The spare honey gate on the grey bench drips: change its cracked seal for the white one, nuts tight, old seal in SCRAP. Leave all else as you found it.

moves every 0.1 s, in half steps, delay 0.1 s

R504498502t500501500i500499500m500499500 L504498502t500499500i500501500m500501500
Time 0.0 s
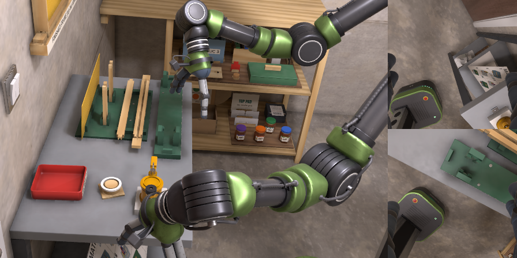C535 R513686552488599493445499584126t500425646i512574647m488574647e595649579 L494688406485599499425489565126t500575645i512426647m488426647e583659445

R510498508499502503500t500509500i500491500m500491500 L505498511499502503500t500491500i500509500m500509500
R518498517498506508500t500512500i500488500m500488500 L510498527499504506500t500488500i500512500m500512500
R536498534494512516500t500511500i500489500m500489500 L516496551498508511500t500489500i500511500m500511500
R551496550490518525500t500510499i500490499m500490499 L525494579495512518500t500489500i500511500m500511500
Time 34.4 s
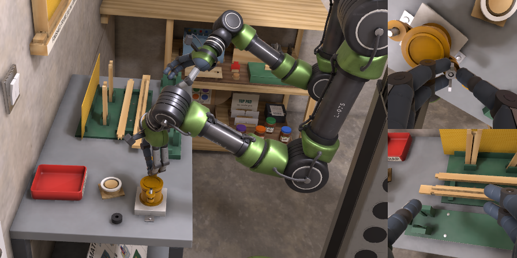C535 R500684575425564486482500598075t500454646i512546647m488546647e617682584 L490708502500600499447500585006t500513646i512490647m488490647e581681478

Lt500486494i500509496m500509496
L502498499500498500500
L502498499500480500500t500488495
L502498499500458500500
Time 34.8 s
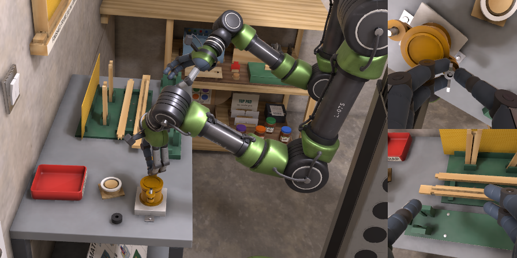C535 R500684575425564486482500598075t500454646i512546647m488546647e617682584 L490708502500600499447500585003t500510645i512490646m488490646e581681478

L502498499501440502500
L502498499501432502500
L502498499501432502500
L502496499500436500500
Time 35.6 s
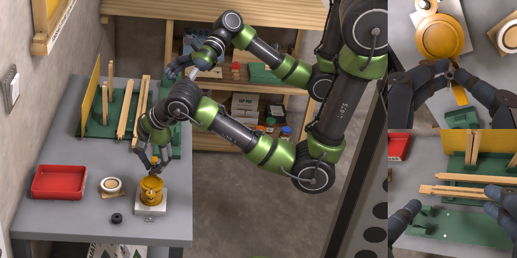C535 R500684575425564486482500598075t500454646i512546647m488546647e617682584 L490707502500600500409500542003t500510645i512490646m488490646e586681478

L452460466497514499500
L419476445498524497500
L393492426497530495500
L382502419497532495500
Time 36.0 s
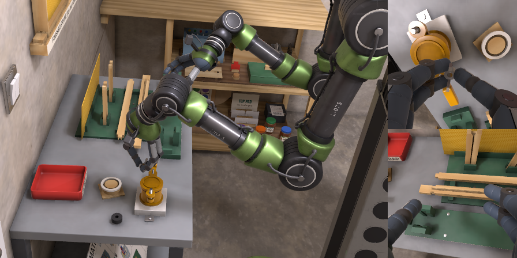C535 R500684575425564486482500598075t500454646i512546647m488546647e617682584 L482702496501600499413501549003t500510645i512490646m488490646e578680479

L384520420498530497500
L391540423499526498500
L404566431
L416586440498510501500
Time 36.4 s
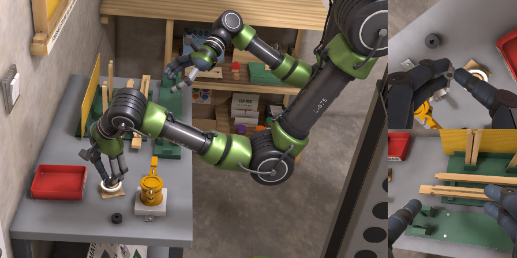C535 R500684575425564486482500598075t500454646i512546647m488546647e617682584 L462706483504600497422504563003t500510645i512490646m488490646e559675476

L435594454
L455592467
L475578483
L491562494
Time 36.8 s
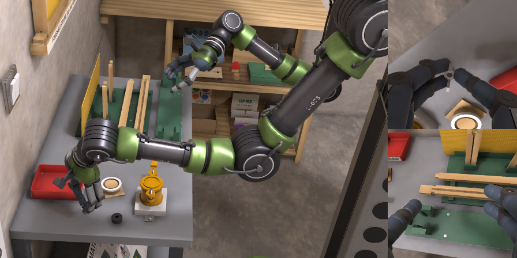C535 R500684575425564486482500598075t500454646i512546647m488546647e617682584 L451721475504600497424505565003t500510645i512490646m488490646e549670473

L500538500
hold
hold
Lt500490496i500510496m500511496
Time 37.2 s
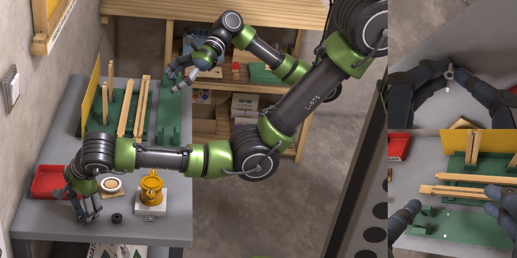C535 R500684575425564486482500598075t500454646i512546647m488546647e617682584 L450727475503600497424504565003t500510645i512490646m488489646e548670473

hold
hold
hold
R501502487502496496500 Lt500495498i500505498m500506498
R499504469505492492500 Lt500499500i500501500m500501500
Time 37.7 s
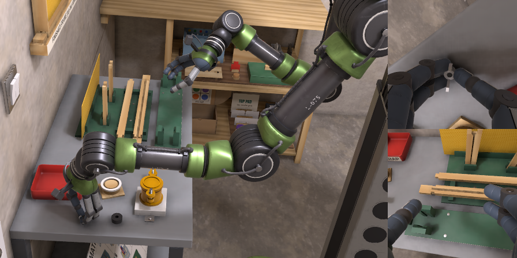C535 R500684575425564486482500598075t500454646i512546647m488546647e617682584 L450727475503600497424504565003t500510645i512490646m488489647e548670473

R496508441509486485500 Lt500502500i500498500m500499500
R492512417513480480500 L503498501t500503500i500498500m500497500
R488516396518474472500 L503476501t500504500i500497500m500496500
R488518384518472469500 L502450499t500509500i500492499m500492499
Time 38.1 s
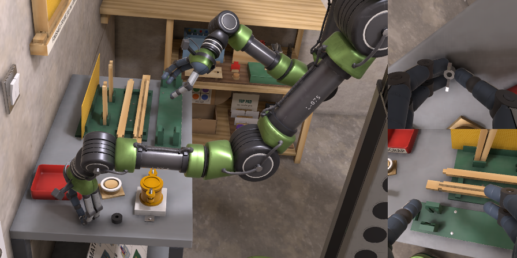C535 R499686567430570484475497597075t500454646i512546647m488546647e612682585 L450727475503600497424504565007t500511645i512487647m488488647e548670473

R488518377520470468500 L502424489503508501500t500512501i500490500m500490500
R489518376520470468500 L505416475504518502500t500509501
R488518374522468467500 L507432460504530502500m500495500
R488518374521468465500 L505458449505536504500t500502500
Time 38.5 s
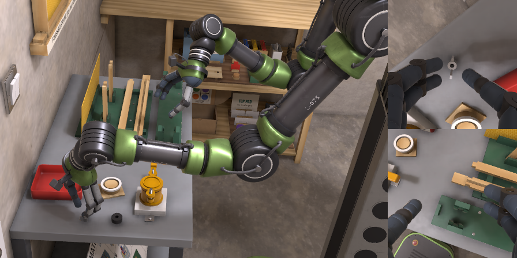C535 R497689547447583483459492591075t500454646i512546647m488546647e596680583 L450718474502600497426503568026t500522645i512479647m488479647e548670472

R486518374519468467500 L505480452504534502500
R486518374519470467500 L503490460504526502500
R487520375520470468500 L505494478501516502500
R488520377520470468500
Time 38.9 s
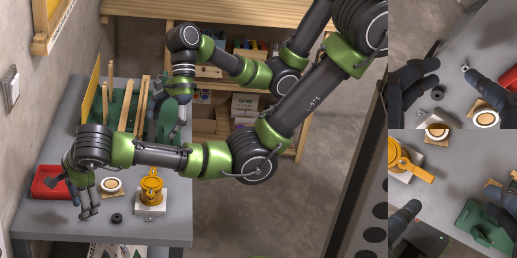C535 R495693526467593486442492581075t500454646i512546647m488546647e578674574 L451713466500600499440501580030t500524645i512477647m488477646e546668468

R488520377520468468500
R488520377520470468500
R489528383517472470500
R492538398514476474500
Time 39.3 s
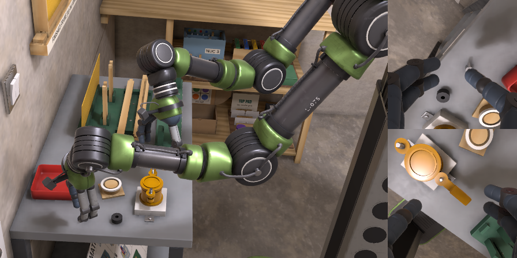C535 R492697506487599493427495568075t500454646i512546647m488546647e562662559 L451712464500600500443500582030t500524645i512477647m488477646e546668467

R496550431510482482500
R501556464
R503558491502496496500
R504552500
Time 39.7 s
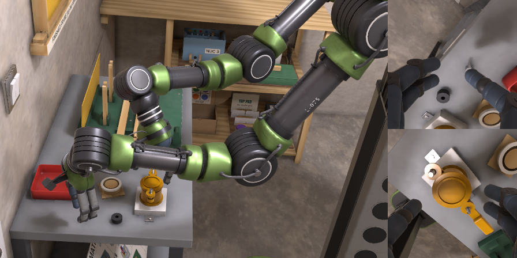C535 R491705492500600500420500559075t500454646i512546647m488546647e551648548 L451713464500600500443500582030t500524645i512477647m488477646e546668467

R505536504
hold
hold
R503500501 L502498499
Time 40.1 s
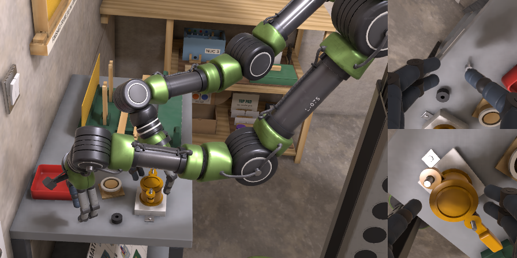C535 R491712492501600500419500559075t500454646i512546647m488546647e550646547 L451712465500600500443500582030t500524645i512477647m488477646e546668467

hold
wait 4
R502498503 L502498503
R503496505
hold
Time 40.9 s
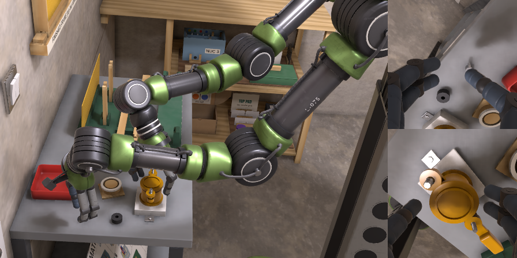C535 R491712491500600500419500559075t500454646i512546647m488546647e550646547 L451712464500600500443500582030t500524645i512477647m488477646e546668467

hold
hold
hold
Rt500508500i500492500m500492500 Lt500508500i500491500m500492500
Rt500512500i500488500m500488500 Lt500517500i500483500m500483500
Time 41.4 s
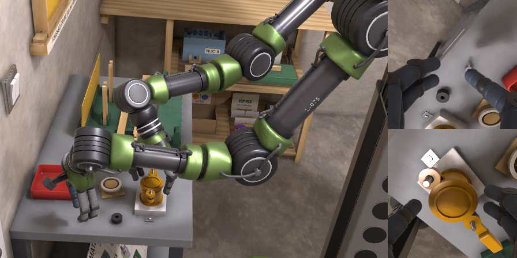C535 R491712492500600500419500559075t500454646i512545647m488545647e551647547 L451712464500600500443500582030t500524645i512477647m488477646e546668467

Rt500512500i500488500m500488500 Lt500517500i500483500m500483500
Rt500503500i500498500m500498500
Rt500507498i500494499m500494499
Rt500513497i500490498m500490498
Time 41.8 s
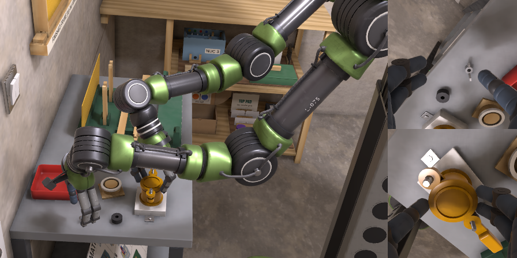C535 R491712492500600500419500559056t500463646i512536647m488536647e551647547 L451712464500600500443500582063t500541646i512461647m488460647e546668467

Rt500517496i500486498m500487498
Ri500487498
Rt500516497i500485498m500486498
R503496501
R503492501
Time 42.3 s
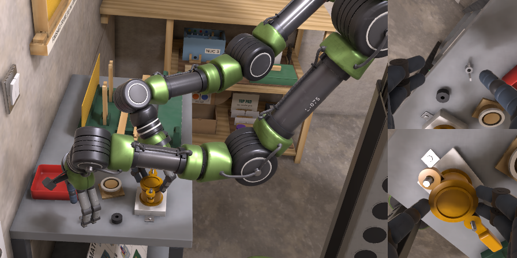C535 R491712492500600500419500559052t500466645i512535646m488534646e551647547 L451712464500600500443500582065t500542646i512460647m488459646e546668467

R503488501
R504482502
R504478502
R503468505 L512492507500496500500
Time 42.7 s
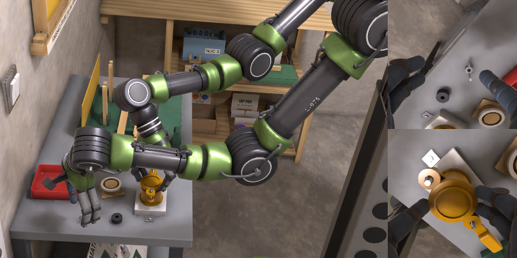C535 R491710492500600500419500559052t500465645i512534647m488534647e551647547 L451712464500600500443500582065t500542646i512460647m488459646e546668467

R503456508500502500500 L525484517500488500500
R507454529500512500500 L547472532500476500500
R510464560500526500500 L565462546500464500500
R514478593500538500500 L583456559500458500500
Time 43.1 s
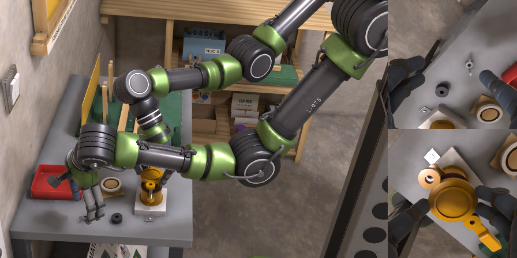C535 R491705493500600500420500560052t500465645i512534647m488534647e552648548 L454711466500600500438500579065t500542646i512459647m488459646e549670468

R517488612500544500500 L596456569500456500500
R517490620500548500500 L608462576500462500500
R517492620500550500500 L616472580500472500500
R516492618500550500500 L616486580
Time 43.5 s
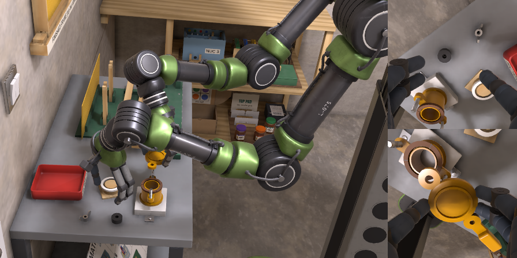C535 R493702509500600500436500577052t500465645i512534647m488534647e559660559 L468704477500600500422500562065t500542646i512459647m488459646e564677474

R518492617500550500500 L613500577
R517492612500548500500 L594518566
R516494606503544501500 L564538544
R512494590503536501500 L535552525
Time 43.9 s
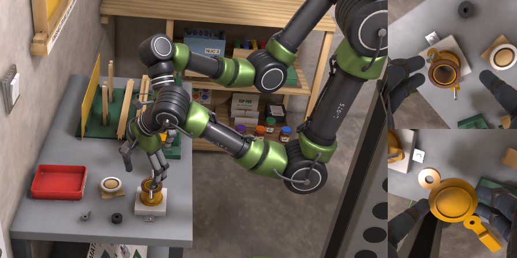C535 R496700528500600499461501592052t500465645i512534647m488534647e568669571 L487703489499600499418500557065t500542646i512459647m488459646e581681477

R510496567502528499500 L514558510
R505498542500518500500 L506548501
R504498521 L502530499
hold
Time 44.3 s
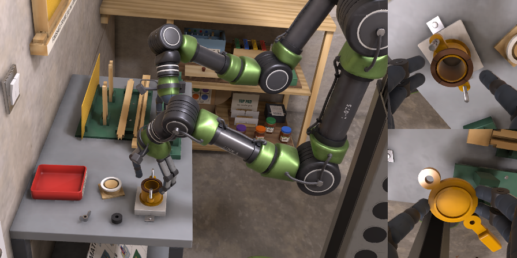C535 R497700541500600500478500598052t500465645i512534647m488534647e573672576 L491712492500600500418500557065t500542646i512459647m488459646e588682477

hold
hold
hold
hold
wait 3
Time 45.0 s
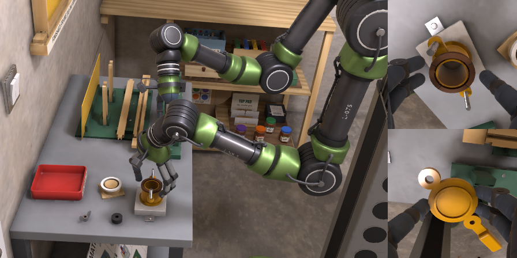C535 R497700542500600500480500598052t500465645i512534647m488534647e574673577 L491714492500600500418500557065t500542646i512459647m488459646e588682477

R502500499
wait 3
Lt500496500i500504500m500504500
Lt500488500i500512500m500512500
Lt500488500m500512500
Lt500497500i500502500m500502500
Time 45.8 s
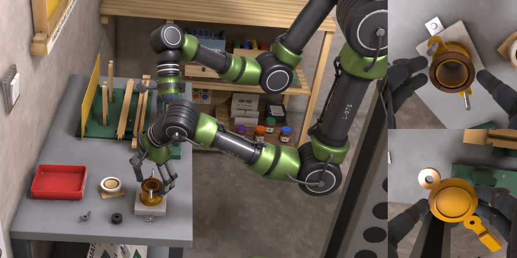C535 R497700542500600500480500598052t500465645i512534647m488534647e574673577 L491714492500600500418500557053t500536646i512465647m488465647e588682477

Lt500494498i500504499m500503499
Lt500488497i500509498m500508498
L503498501t500484496i500512498m500511498
L503494501
L503488501t500483496i500513497m500512498
L503470501
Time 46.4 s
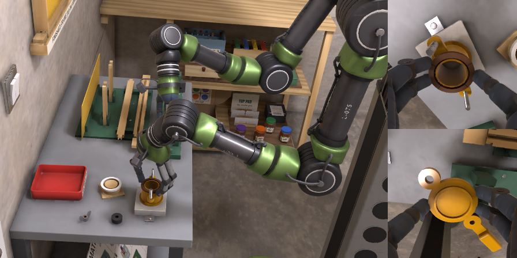C535 R497700542500600500480500598052t500465645i512534647m488534647e574673577 L491714492500600500418500557047t500533645i512468647m488469646e588682477

L498452501i500513497
L480444506494500506500
L453452511489502512500
L415474519481502519500
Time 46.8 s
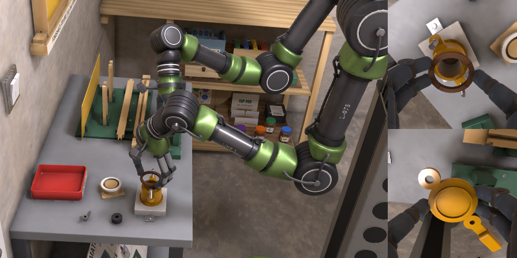C535 R498700542500600500480500598052t500465645i512534647m488534647e574673577 L489707492498600498418500557046t500532645i512468647m488469646e586681477

L386494523476504525500
R501498502 L371510525472506530500
L365516527471506533500
L365516527471506533500
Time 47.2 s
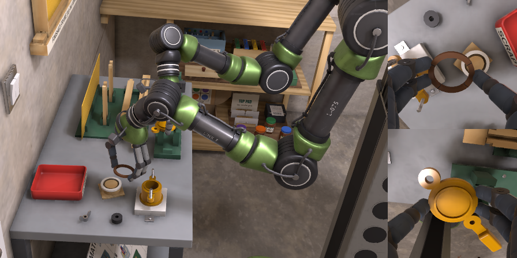C535 R497700542500600500480500598052t500465645i512534647m488534647e574673577 L470706496485598485419496559046t500532645i512468647m488469646e575680479

L365516527469506534500
L365518527469508534500
L365518527469508534500
L374518526473508532500
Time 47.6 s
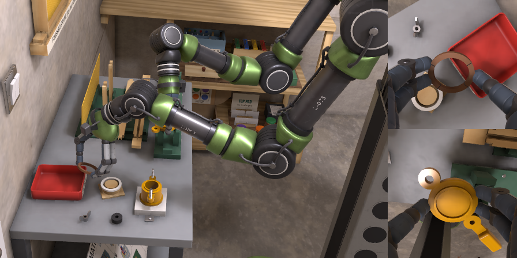C535 R497700542500600500480500598052t500465645i512534647m488534647e574673577 L447709500467589470423492563046t500532645i512468647m488469646e563676484

L387514525476506530500
L415512519482504524500
L441508512487504518500
L468504506
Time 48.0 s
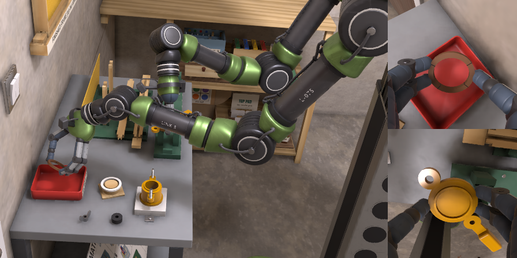C535 R497700542500600500480500598052t500465645i512534647m488534647e574673577 L428711503453579460426490566046t500532645i512468647m488469646e552671489

hold
hold
hold
hold
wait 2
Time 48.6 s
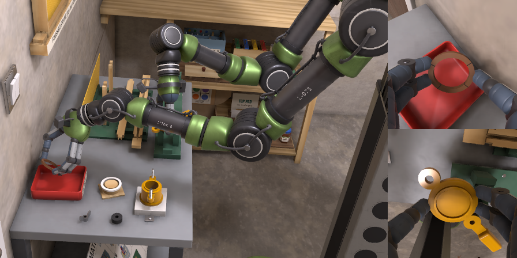C535 R497700542500600500480500598052t500465645i512534647m488534647e574673577 L425711504450577459427488567046t500532645i512468647m488469646e549669490

hold
L509510499496504498500
L514522500492510495500
L516542499491512494500
L514554500494510494500
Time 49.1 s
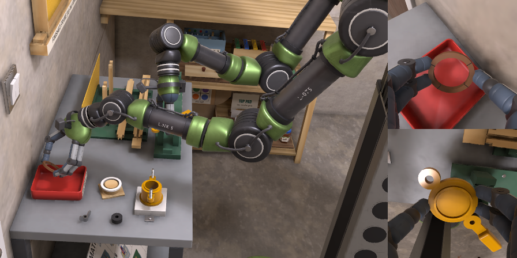C535 R497700542500600500480500598052t500465645i512534647m488534647e574673577 L426714504450576459429491570046t500532645i512468647m488469646e550670490

L509556499
L504550500
L503532501
hold
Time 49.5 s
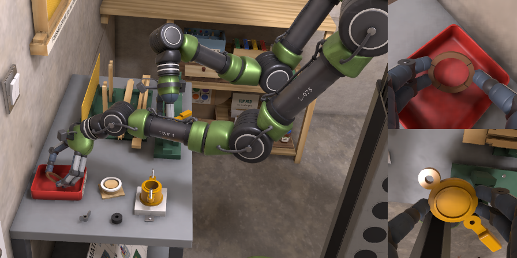C535 R497700542500600500480500598052t500465645i512534647m488534647e574673577 L427723504451577459431494572046t500532645i512468647m488469646e550670490

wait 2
Lt500488498i500511498m500510498
Lt500496499i500504499m500503499
Lt500501500i500499500m500499500
Lt500502500i500498500m500498500
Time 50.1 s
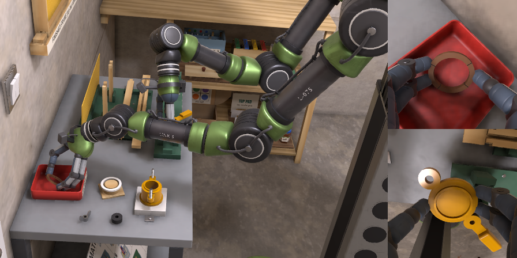C535 R497700542500600500480500598052t500465645i512534647m488534647e574673577 L428724504451577459431494572048t500533645i512468647m488468646e550670490

Lt500503500i500497500m500497500
Lt500504500i500496500m500496500
Lt500506500i500495500m500494500
Lt500504500
hold
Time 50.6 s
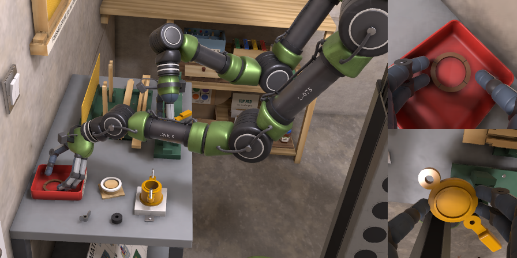C535 R497700542500600500480500598052t500465645i512534647m488534647e574673577 L428724504451577459431494572056t500537645i512464647m488464646e550670490

hold
L502494499
L502476499
L504452500
L514426500504500495500
